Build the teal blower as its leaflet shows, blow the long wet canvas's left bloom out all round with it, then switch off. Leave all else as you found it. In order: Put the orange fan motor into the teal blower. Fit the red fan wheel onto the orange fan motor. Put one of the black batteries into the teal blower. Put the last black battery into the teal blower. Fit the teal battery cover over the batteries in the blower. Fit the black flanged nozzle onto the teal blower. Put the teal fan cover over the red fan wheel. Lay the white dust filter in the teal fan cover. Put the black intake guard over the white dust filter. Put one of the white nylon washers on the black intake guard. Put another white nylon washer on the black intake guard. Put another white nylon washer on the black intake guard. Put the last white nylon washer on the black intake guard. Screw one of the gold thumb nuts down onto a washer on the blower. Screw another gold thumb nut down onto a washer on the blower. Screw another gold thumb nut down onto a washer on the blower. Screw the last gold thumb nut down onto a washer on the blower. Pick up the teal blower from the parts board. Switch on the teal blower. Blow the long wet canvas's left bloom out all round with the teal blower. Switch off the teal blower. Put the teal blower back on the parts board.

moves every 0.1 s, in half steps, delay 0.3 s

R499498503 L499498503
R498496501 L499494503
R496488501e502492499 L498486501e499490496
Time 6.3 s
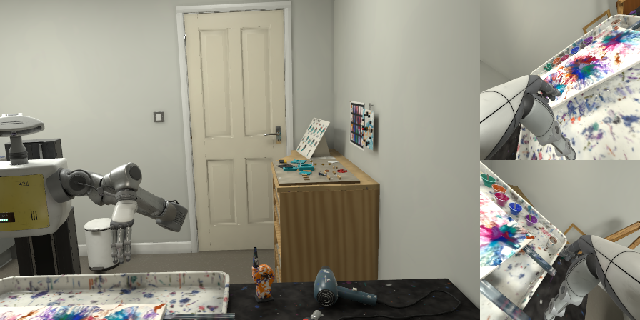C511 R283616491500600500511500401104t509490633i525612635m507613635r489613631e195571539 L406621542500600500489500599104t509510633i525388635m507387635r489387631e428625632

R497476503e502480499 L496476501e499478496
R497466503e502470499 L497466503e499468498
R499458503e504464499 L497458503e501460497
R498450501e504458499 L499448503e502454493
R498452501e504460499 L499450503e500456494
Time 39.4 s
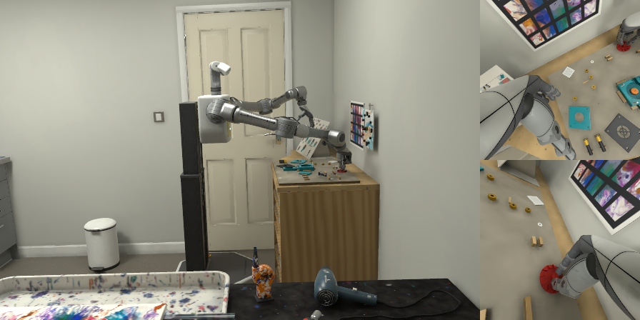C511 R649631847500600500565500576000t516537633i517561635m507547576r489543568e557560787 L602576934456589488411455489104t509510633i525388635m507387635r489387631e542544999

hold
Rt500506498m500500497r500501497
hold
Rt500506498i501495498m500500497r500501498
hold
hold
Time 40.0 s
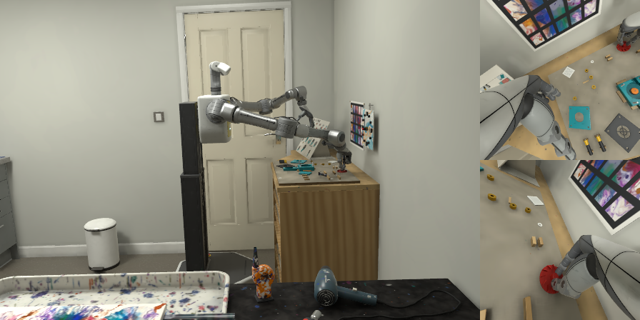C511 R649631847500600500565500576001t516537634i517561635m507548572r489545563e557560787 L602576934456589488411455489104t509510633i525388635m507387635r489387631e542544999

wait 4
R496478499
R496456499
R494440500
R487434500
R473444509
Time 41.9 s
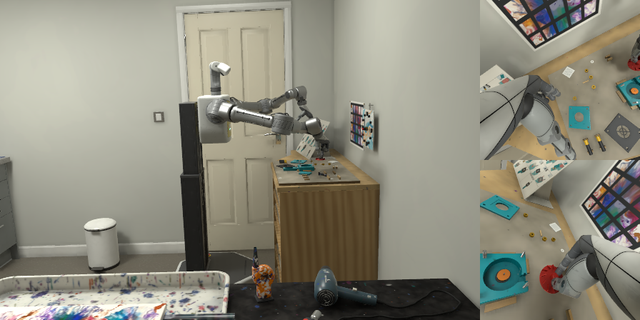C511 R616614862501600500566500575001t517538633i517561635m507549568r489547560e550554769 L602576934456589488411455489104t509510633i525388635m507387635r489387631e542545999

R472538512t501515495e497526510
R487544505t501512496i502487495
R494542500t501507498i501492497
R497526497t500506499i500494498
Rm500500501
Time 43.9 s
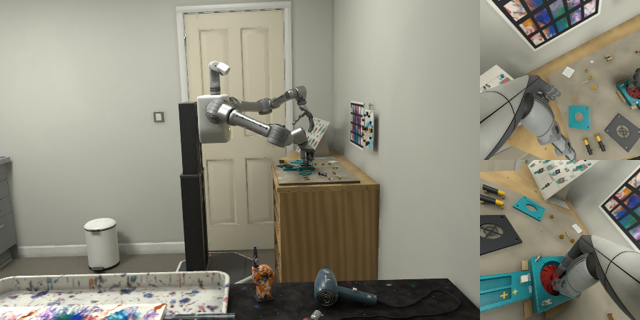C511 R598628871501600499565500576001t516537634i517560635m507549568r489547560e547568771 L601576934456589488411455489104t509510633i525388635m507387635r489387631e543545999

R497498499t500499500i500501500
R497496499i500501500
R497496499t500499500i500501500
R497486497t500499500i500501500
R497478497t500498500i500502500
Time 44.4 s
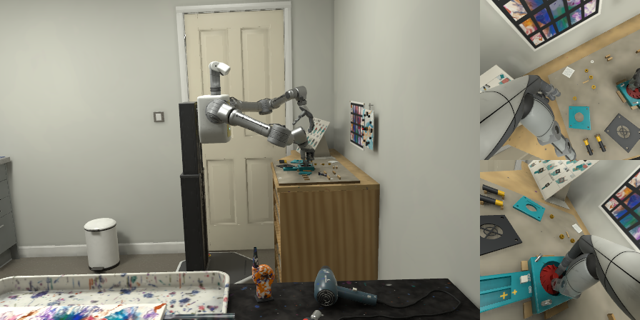C511 R598628871500600499565500576003t516536634i517560635m507549568r489547560e547568770 L602576934456589488411455489104t509510633i525388635m507387635r489387631e543545999

R497474499
R498478501i499505500m500498503r500498504
R498486501m500500505r500499506
Rt500501501m500499507r500499506
Rt500500501m500500504r500499506
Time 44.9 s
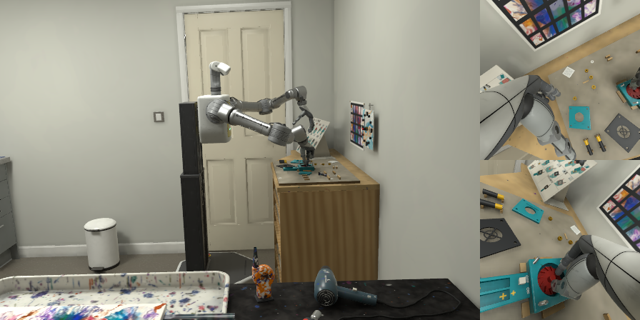C511 R598624871501600499565500576005t516534634i518562635m507549568r489547560e547566770 L602576934456589488411455489104t509510633i525388635m507387635r489387631e542544999

Rr500499505
Ri500501500m499500502r500499504
Li499500500m500507500r500502500
Rm500500502 Li496500500m499528494r499521500
Rm500500502 Li493500500m499554474r499555485
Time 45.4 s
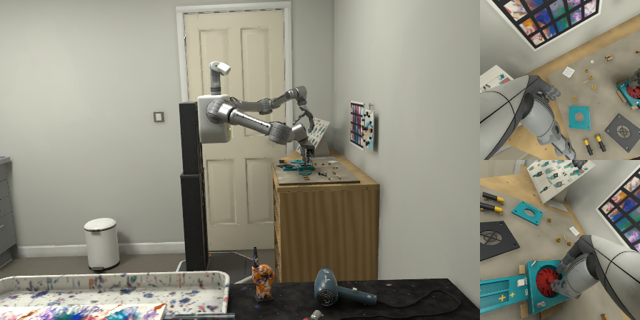C511 R598623871501600499565500576007t516534634i517567635m507547575r489544569e548565770 L602576934456589488411455489104t509510633i525388635m507387635r489387631e542544999

Rm500500502 Li493500500m500555451r500563458
Rm500500502 Lm501534457r501545444
Rm500500502 Lm501512476r502516456
Lm501503492
Lm500501494
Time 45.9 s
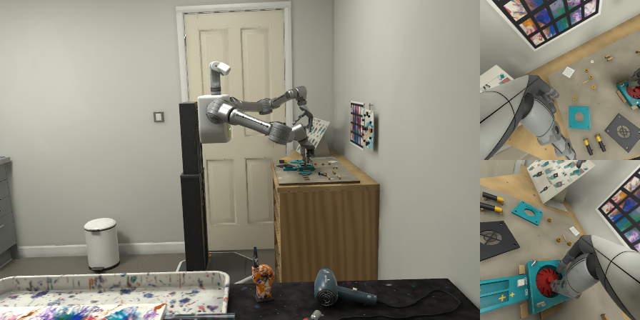C511 R598623871501600499565500576008t516534634i517568635m507547578r489544571e547565770 L602576934456589488411455489079t509510633i519388635m505441610r488440616e542544999

Lr500500498
R497490497 L493502498t501495501i500508502
R497468497 L485514499501502496500t501492501i499511502
R497450491500502500500 L473528501502504489500t502490501i500513501
R491448473500504500500e499460477 L460540501503504484500t502490500i500511500
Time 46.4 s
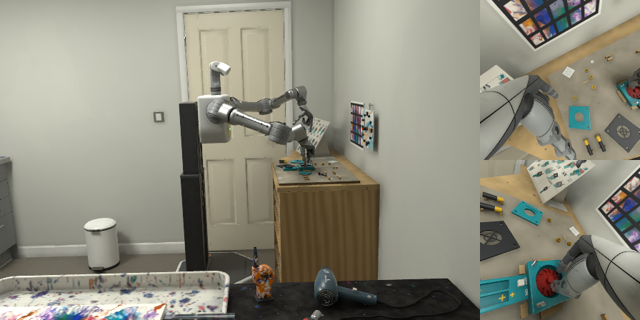C511 R598623871501600499565500576008t516534634i517568635m507547580r489544571e547565770 L602576934456589488411455489074t509510633i517388634m507453581r489456572e542544999

R484456446500506500500 L452552502502506482500t502491500i500509500
R478468410500510500500 L444564502504506480500t502491500i500509500
R471478385500514500500 L437572500506506479500t502491500i500503500
R468482376501516502500 L434576499505508477500t501497500i500503500
R468484374501516502500e420458415 L435576501505508477500t501497500i500502500
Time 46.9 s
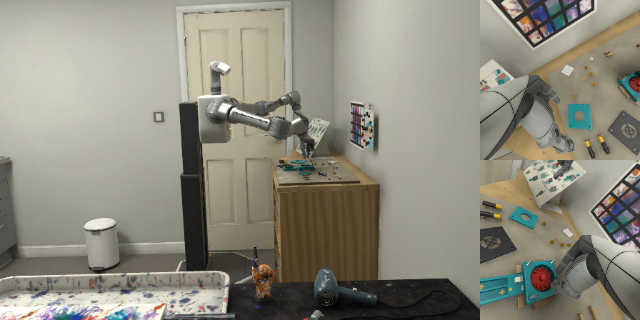C511 R596611862501600499568500573008t516534634i517568635m507547580r489544571e543556759 L593587935468594491406467492049t511495634i516406636m506453581r489456571e532552999

R468484376501514502500 L436576503505508477500t500499500
R470484386499514503500 L444568504504508480500t501483498i501517498m500500498r500500498
R475486409498512501500 L457550498503508484500t500501500i500500499m500500499r500501500e444586498
R482490430500508500500 L469536496502506487500t500501500r500500501e427672453
R485492437501508502500 L475534502501502489500m500500501r500500501e407714413
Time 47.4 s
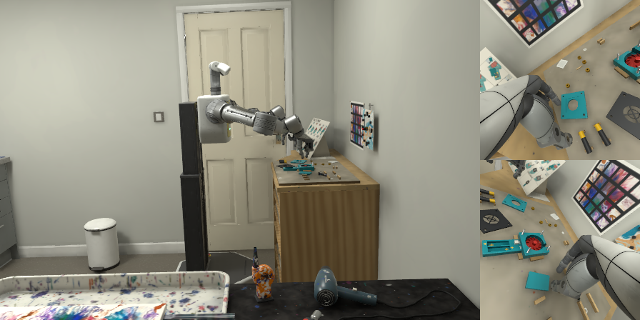C511 R589607832501600500577499564008t516534634i517568635m507547580r489544571e524548739 L578607936486599497401486497040t512489634i516411636m506453581r489456571e518562999

R485492444499508503500 L475534508502500493500e407678407
R486492454498506501500 L477526506504500492500e429616421
R492496475 L486514503e463558453
hold
R501500502500500500500 L501502502
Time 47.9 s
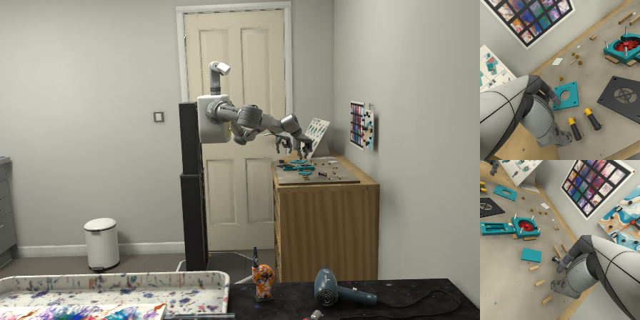C511 R584604812500600500583500556008t516534634i517568635m507547580r489544571e508539729 L570618936498600498400498502038t513486634i516411635m506453580r489457571e497601999

hold
hold
hold
R496496501
R497496503
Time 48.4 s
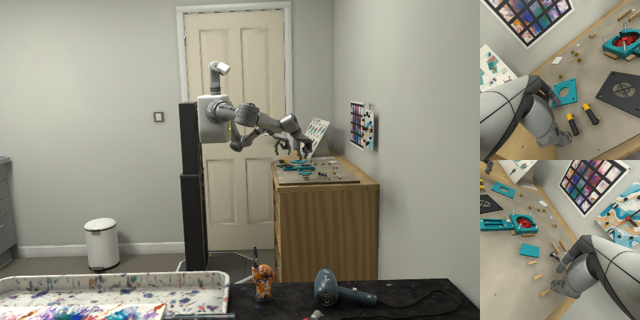C511 R584604809500600500583500555008t516534634i517568635m507547580r489544571e506537728 L569620936500600500400500502038t512487634i516411635m506453580r489457571e491609997

hold
hold
L498500501
L498514501
L498528501
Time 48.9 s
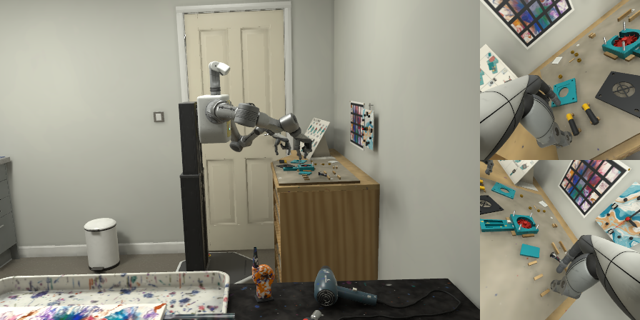C511 R583604809500600500583500555008t516534634i517568635m507547580r489544571e506537728 L569620936500600500400500502038t512487634i516411635m506453580r489457571e492609997

L496530501
L496526501
L498522501
L498518501
L498516501
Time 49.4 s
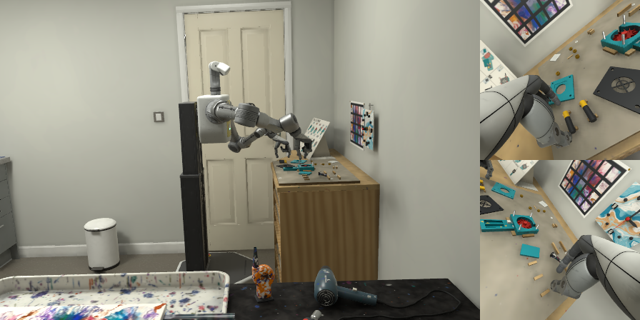C511 R583604809500600500583500555008t516534634i517568635m507547580r489544571e506537728 L568625936500600500400500502038t512487634i516411635m506453580r489457571e488610997

L498514501
L498508501
hold
hold
hold
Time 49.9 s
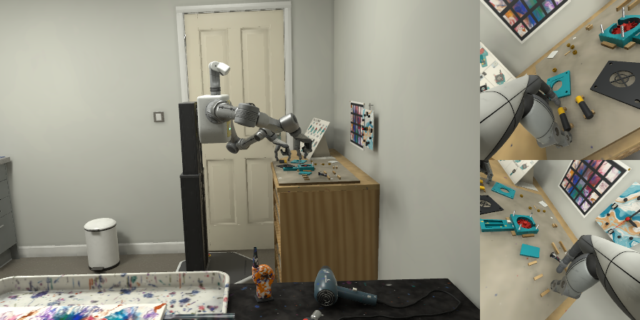C511 R583604809500600500583500555008t516534634i517568635m507547580r489544571e506537728 L568630936500600500400500502038t512487634i516411635m506453580r489457571e485611996

Lt501497500i500504501
Lt501496500i500505501
Li500505500
Li500505500
Lt500499500i500505500
Lt500498500i499505500
Lt500501500i500501500
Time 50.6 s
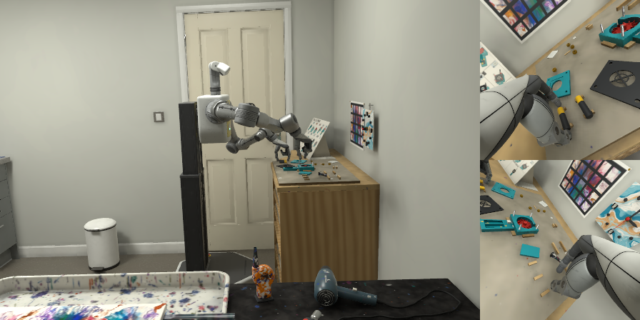C511 R583604809500600500583500555008t516534634i517568635m507547580r489544571e506537728 L568630936500600500400500502033t513483634i516416636m506453580r489457571e485611996

Lt500495499i500505499m500500499r500500499
Lt500490499i501510498m500500497r500500497
Lt501485498i502514497m500500496
Lt501486498r500500497
Lt501485498i502514498m500500497r500500497
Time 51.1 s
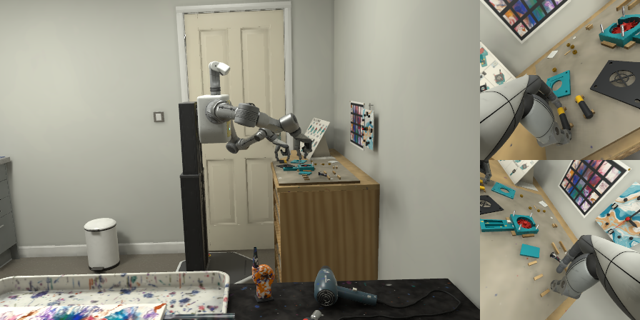C511 R583604809500600500583500555008t516534634i517568635m507547580r489544571e506537728 L568630936500600500400500502030t513483634i516420635m507453580r489457571e485611996

Lt501485498i501514498m500500497r500500497
Lt501485498m500500497r500500497
Lt501485498m500500497r500499497
L498486501t501485498m500500497r500499497
L498464501t501485498m500500497r500499497
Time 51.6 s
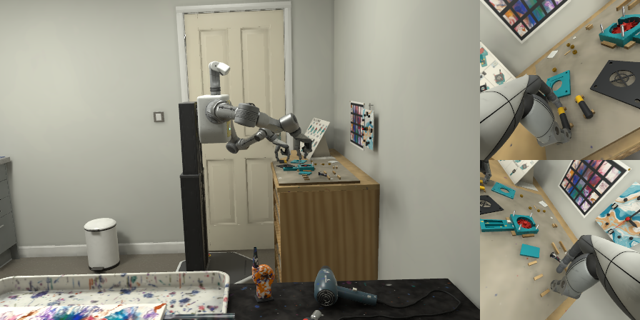C511 R583604809500600500583500555008t516534634i517568635m507547580r489544571e506537728 L568630936500600500400500502029t513482634i517421636m507453574r489456566e485611996

L500452500t501485498m500500497
L499456496t501485498m500499497r500499498
L498462494t501486498e527510480
L501462491t501486498i501515497m500499499r500498499e513566407
L500468475t501486498e516586361
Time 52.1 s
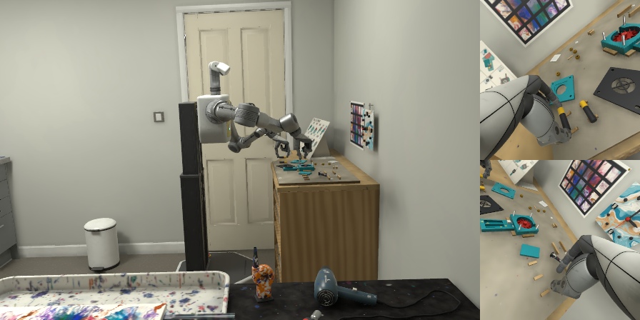C511 R583604809500600500583500555008t516534634i517568635m507547580r489544571e506537728 L569623936500600500400500502029t513481634i517421636m507453569r489455562e488610997

L498474446t501485498e539554385
L502482413t501485498
L504492389t501485498
L505498378t501485498
L505496372t501485497e586482443
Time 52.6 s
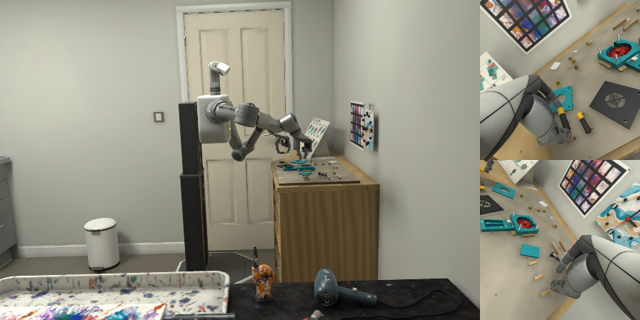C511 R583604809500600500583500555008t516534634i517568635m507547580r489544571e506537728 L569615927500600500400500502029t513481634i516421635m507452568r489453560e495622975

L504496370t501485497e635426513
L504498376t501485497e659392526
L506502386t500486498e635400488
L503502391t500486498e598430448
L501510411496498501500t500486498e557462445
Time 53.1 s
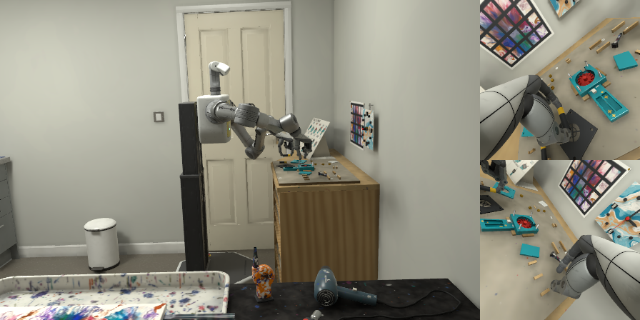C511 R583604808500600500583500555008t516534634i517568635m507547580r489544571e506537728 L571614892501600501400501502029t513481634i516421635m507452568r489453560e520617961

L498528446t500485498
L499540477t500485498
R498498505 L499546496t500485498
L499536503498502501500t500485498
L499518503t500485498
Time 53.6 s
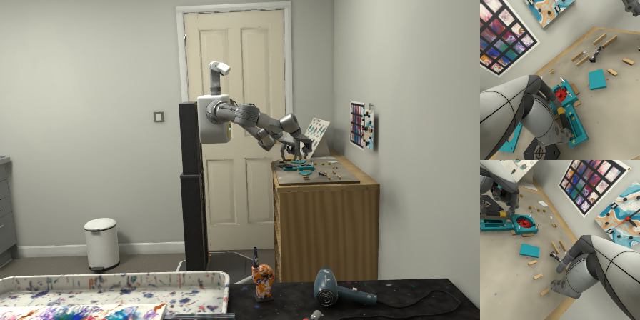C511 R583604808500600500583500555008t516534634i517568635m507547580r489544571e506537728 L572619869500600501400500501029t513482634i516421635m507452568r489453560e542602951

Lt500485498
Lt500485498
Lt500485498
Lt500485497
Lt500485497
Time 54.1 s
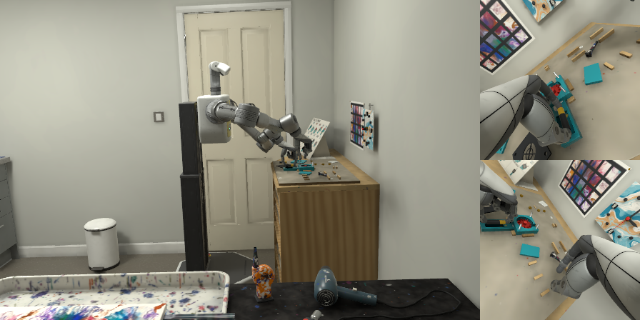C511 R583604808500600500583500555008t516534634i517568635m507547580r489544571e506537728 L572625869500600500400500501029t513481634i516421635m507452568r489453560e539605952

L498498505t500485497
Lt499486498
L499498503t499486498
Lt499486498
Lt499485498
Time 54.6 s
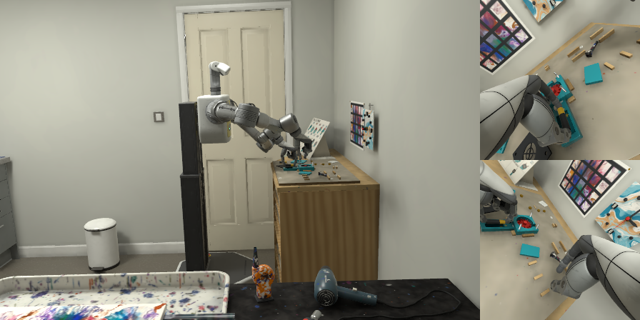C511 R583604809500600500583500555008t516534634i517568635m507547580r489544571e506537728 L572625869500600500400500501029t513481634i516421635m507452568r489453560e539605953

Lt499485498
L498502501t499485498
L497506499t499485497
L496508499t499485497
L496506501500498500500t499485497
L499506503t499486498
L499506503500500500500t499486498
